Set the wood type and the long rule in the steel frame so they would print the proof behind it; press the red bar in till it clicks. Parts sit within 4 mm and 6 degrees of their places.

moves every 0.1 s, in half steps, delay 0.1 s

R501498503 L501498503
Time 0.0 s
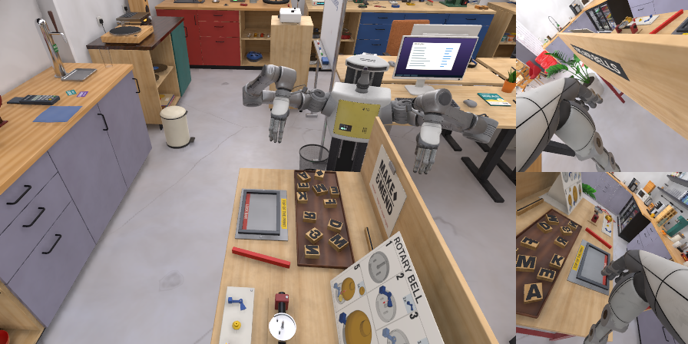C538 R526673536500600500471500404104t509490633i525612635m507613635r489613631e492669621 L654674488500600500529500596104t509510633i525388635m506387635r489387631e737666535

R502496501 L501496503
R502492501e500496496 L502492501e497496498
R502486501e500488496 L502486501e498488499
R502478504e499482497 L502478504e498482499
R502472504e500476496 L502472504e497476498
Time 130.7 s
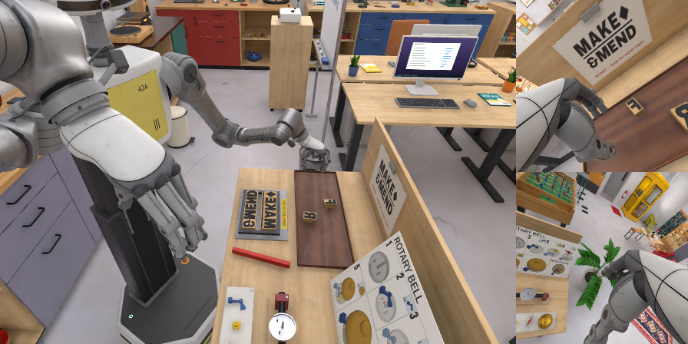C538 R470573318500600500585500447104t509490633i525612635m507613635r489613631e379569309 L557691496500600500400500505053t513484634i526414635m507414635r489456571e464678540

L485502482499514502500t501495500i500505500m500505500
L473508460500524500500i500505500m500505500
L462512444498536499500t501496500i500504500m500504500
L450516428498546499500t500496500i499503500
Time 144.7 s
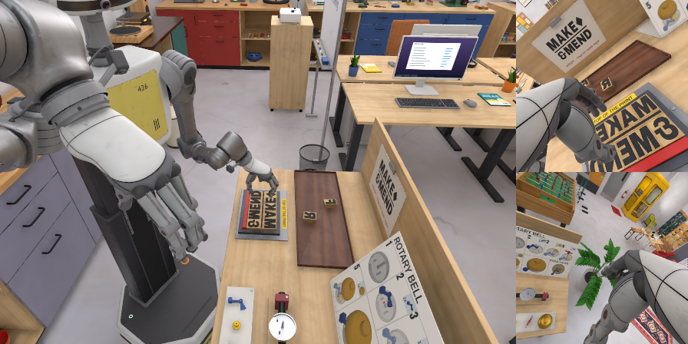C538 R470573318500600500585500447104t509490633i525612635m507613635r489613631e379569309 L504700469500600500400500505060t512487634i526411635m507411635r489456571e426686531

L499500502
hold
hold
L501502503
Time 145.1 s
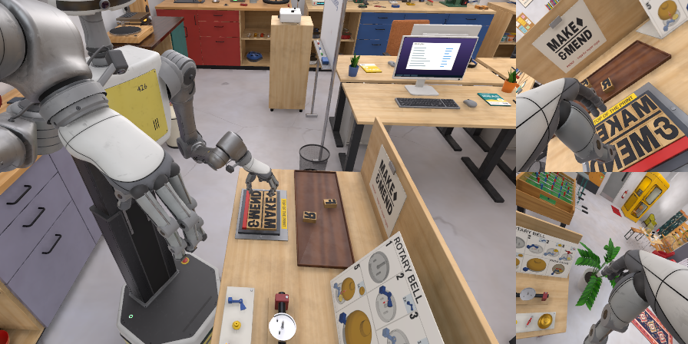C538 R470574318500600500585500447104t509490633i525612635m507613635r489613631e379569309 L504700469500600500400500505060t512487634i526411635m507411635r489456571e426686530

hold
hold
hold
hold
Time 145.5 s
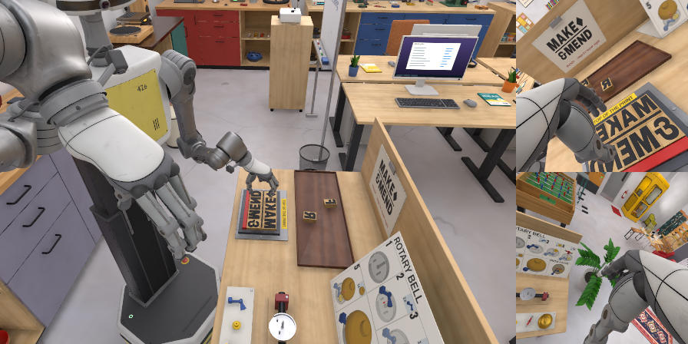C538 R470573318500600500585500447104t509490633i525612635m507613635r489613631e379569309 L504700469500600500400500504060t512487634i526411635m507411635r489456571e426686531

hold
hold
hold
hold
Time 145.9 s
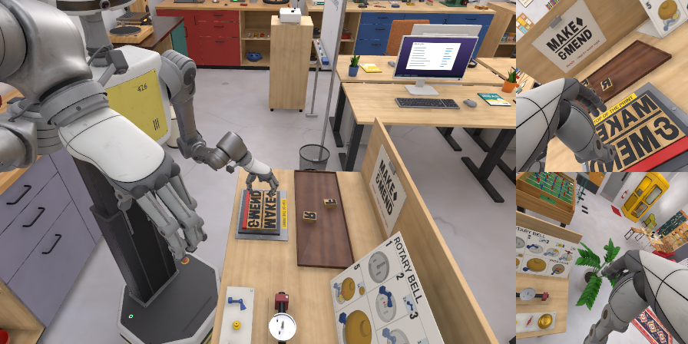C538 R470573318500600500585500447104t509490633i525612635m507613635r489613631e379569309 L504700469500600500400500504060t512487634i526411635m507411635r489456571e426686531

hold
hold
hold
hold
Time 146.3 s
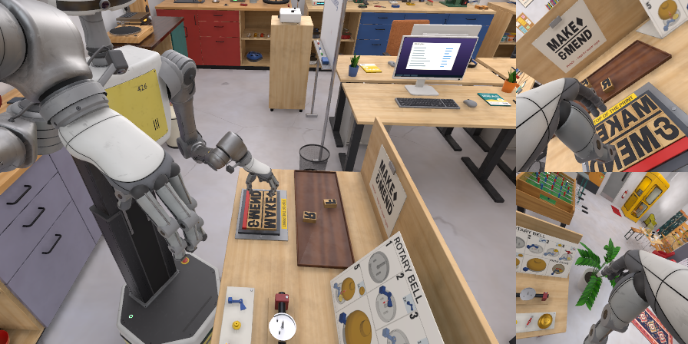C538 R470573318500600500585500447104t509490633i525612635m507613635r489613631e379569309 L504700469500600500400500504060t512487634i526411635m507411635r489456571e426686531

done
